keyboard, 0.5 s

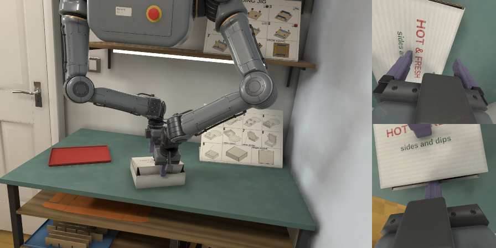R -49 534 1046, -13 91 40, 95 0 31, 0. L -98 520 1191, 1 100 -6, -31 6 95, 94. Base. Camera 603, 2 30 96, 100 -8 0

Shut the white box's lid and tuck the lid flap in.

R> d12 r29 s38 z3 L> d1 f9 s2
